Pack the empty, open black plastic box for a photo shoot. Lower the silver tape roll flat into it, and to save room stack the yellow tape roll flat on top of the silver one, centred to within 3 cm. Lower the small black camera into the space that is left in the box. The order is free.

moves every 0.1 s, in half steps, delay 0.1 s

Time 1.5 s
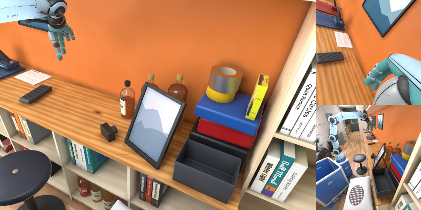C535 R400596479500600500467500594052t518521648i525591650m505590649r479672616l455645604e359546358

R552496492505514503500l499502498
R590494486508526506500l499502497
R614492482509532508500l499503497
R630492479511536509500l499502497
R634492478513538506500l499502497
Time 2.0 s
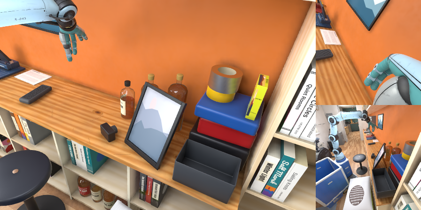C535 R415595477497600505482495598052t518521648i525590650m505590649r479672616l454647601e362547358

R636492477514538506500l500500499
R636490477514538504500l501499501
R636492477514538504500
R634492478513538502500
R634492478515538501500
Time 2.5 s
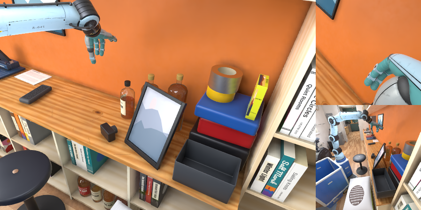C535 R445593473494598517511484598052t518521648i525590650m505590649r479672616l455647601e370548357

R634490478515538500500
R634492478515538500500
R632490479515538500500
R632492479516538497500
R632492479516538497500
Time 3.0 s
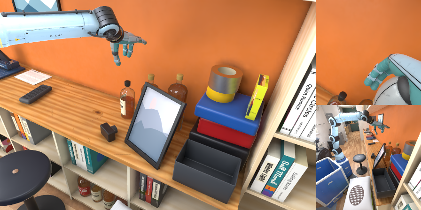C535 R475591468499596528539474588052t518521648i525590650m505590649r479672616l455647601e379551358

R630492479515538495500
R632492481515538495500
R630492481515538493500
R630492481515538493500
R630492481514536491500
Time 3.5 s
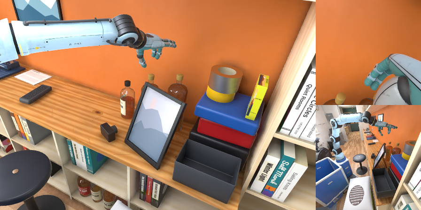C535 R504589464511592538561464570052t518521648i525590650m505590649r479672616l455647601e390556360

R630492481514536491500
R631492483511536490500
R631490483511538490500
R629490484511538488500
R629490484513538487500
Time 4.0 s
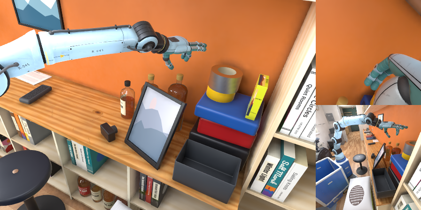C535 R534587459527587541575455548052t518521648i525590650m505590649r479672616l455647601e403563364

R627490484510536486500
R628492486510536486500
R618492487508534487500
R602494490506530487500
R572494494505522490500
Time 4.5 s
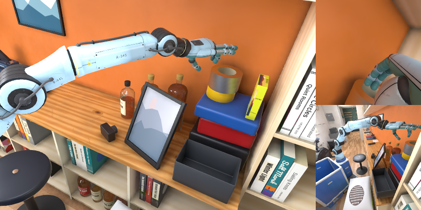C535 R562585455544582538581446523052t518521648i525590650m505590649r479672616l455647601e419577371

R539496498
hold
hold
hold
R500504500
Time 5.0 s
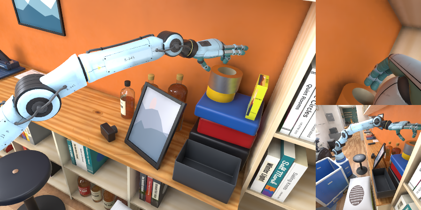C535 R569584455549579536580443516052t518521648i525590650m505590649r479672616l455647601e426586375

R500522500499500504500
R501542502497500511500
R501554502497500516500
R503554501497500516500
R502546499498500513500
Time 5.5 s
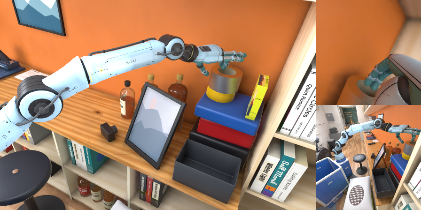C535 R569592455544583535584448517052t518521648i525590650m505590649r479672616l455647601e427587375

R503536501497500511500
R500520500
hold
hold
hold
Rt499513501i500492500m500493500
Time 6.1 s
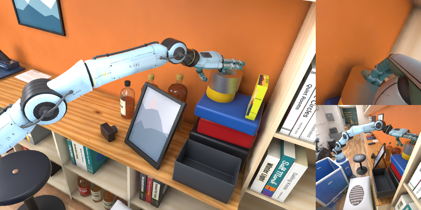C535 R569598455539586533587453518052t518521648i525590650m505590649r479672616l455647601e429590376

Rt498513501i502495501m499495502
Rt498514500i503490499m499491498
Rt501517498i502488498m500490497
Rt502518497i502488498m501490497
R498500501t503521495i501489497m501491498
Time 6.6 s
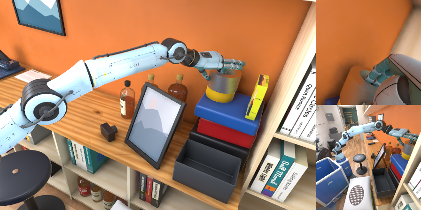C535 R569598455539586533587454518028t517536649i528582650m504580648r479672616l455647601e429590376

Rt502521495i500489497m500490497
Rt500520494m500490496
Rt499520494
Rt498521494
Rt498521494
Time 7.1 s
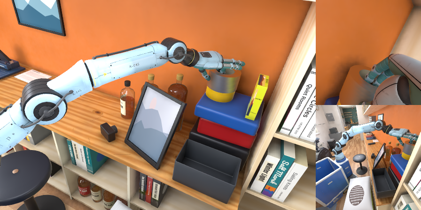C535 R569598455539586533587454518026t517537649i529582650m505580649r479672616l455647601e429590376

hold
hold
R493476490
R484454476499502498500
R470444447501508497500
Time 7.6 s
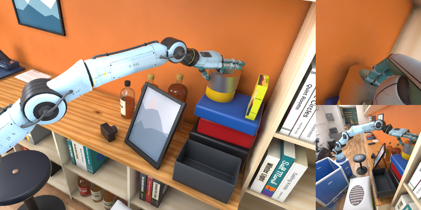C535 R569597454538586533587454518026t514536649i529581649m505580649r479672616l455647601e429590376

R459446419501516497500
R454464397501520497500
R454478384499522496500
R458498377499522496500
R463518378499522498500
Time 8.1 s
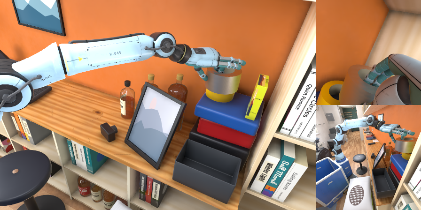C535 R560589434544585529588453506026t513536649i529580649m505580649r479672616l455647601e415572366

R470540381499520498500
R480558387498520501500
R487574393498516501500
R493584399498516501500
R498594410498514501500
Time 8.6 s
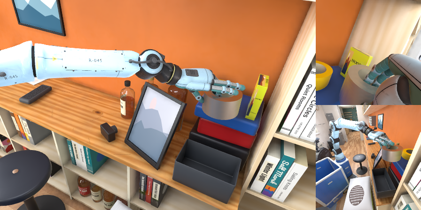C535 R555600409548585522588452494026t513536649i529580649m505580649r479672616l455647601e401561354

R507602422498512501500e502510480
R513612437501510502500
R518618452501510502500
R523620467500508500500
R529620484500508500500
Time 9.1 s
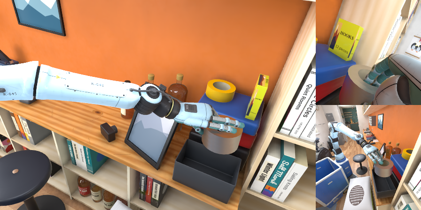C535 R557624394548586518588454486026t513536649i529580649m505580649r479672616l455647601e402564350

R530610495
R528592502499504498500
R518560505499502498500
R509528503499502498500
hold
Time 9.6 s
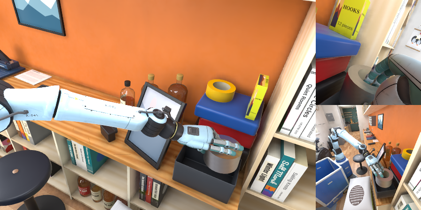C535 R563645393548586516587454483026t513536649i529580649m505580649r479672616l455647601e409578352

hold
hold
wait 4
R505506496499498504500
R511518494499496511500
R511542494
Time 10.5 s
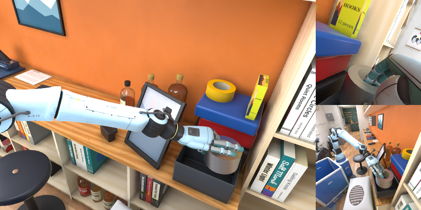C535 R564646393547587516588456484026t513536649i529580649m505580649r479672616l455647601e410579352

R505562496
R501574497500498500500
R499578498
R499578498
R497580499e509554503
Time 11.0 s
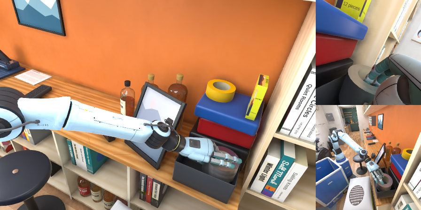C535 R564661392543589517590459485026t513536649i529580649m505580649r479672616l455647601e415584352

R499572498e509550503
R499566498e507548502
R500550500e503546501
R500534500e500536500
R500518500e500522500
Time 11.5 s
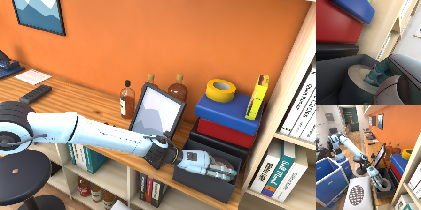C535 R564676392543589517590459485026t513536649i529580649m505580649r479672616l455647601e416595353

Re500512500
hold
hold
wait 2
Rt503497500i501507500m500507500
Rt506489500i500506500m500506499
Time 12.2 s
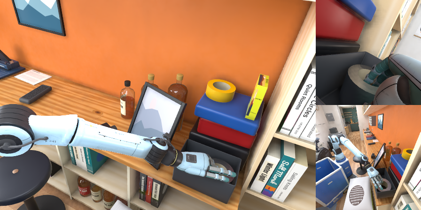C535 R564678392543589517590459485026t513536649i529580649m505580649r479672616l455647601e417598353

Rt508489499i500505499m500505498
R498502501501500502500t505490499i499504500m500506500
Rt499498499i498502500m500503501
Rt497503500i497501501m500500502
Rt497506500
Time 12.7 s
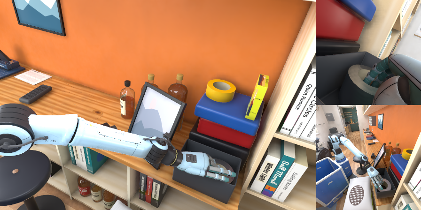C535 R564678392543589517590459485046t519525648i527588649m505589648r479672616l455647601e417597353

Ri499499500l499500501
hold
hold
Rl499502497
hold
R499502498l499502497
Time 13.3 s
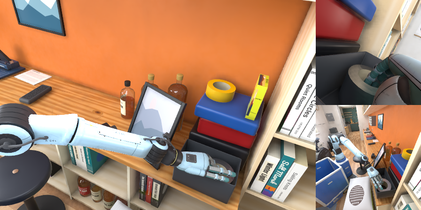C535 R564678392543589517590459485039t518531648i526587649m505587649r479672616l454648600e417597353

Rl500499500
Rt500501500i499500500l501498502
Rl501497504
Rl501497504
Rl501497504
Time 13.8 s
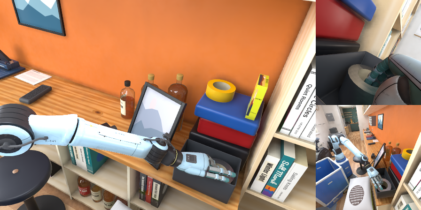C535 R564678392543589517590459485038t518531648i525587649m505587649r479672616l454648599e417597353

Rl501497504
R500488500
R500464500l499498502
R500432500l498499500
R500402500l499502498
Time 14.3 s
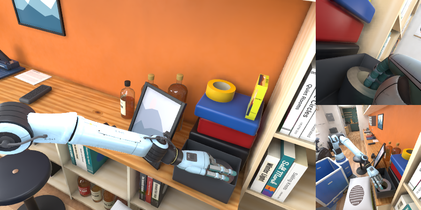C535 R564674392543589517590459485038t518531648i525587649m505587649r479672616l455644604e416596353

R500382500498502501500l500502497
R497372499
R484378501496508506500l500501499
R460398507491518511500l500501499
R428428517488524514500
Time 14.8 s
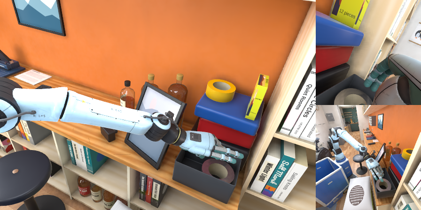C535 R563649392542589515590460483038t518531648i525587649m505587649r479672616l454647601e414577352

R398464529488526516500
R381492536490526516500
R374506540492526513500
R374514540494524513500
R373518543495524512500
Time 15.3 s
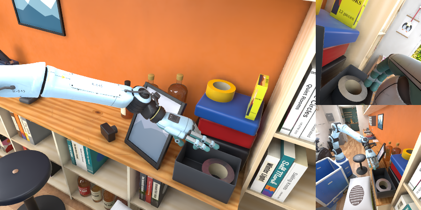C535 R540643398534594501589468468038t518531648i525587649m505587649r479672616l454647601e401566357

R376520546495522512500
R378524552495522512500
R381526555495522512500
R385528560498522513500
R389528565500522513500
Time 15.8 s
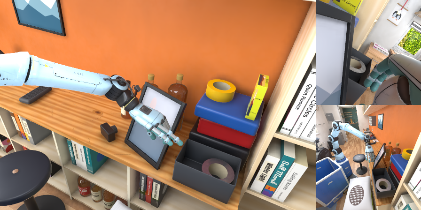C535 R513648408527596493584473454038t518532648i525587649m505587649r479672616l454647601e389562362

R390530569500522513500
R390530571499520511500
R394532574499520511500
R396534575499520511500
R397536579499520511500
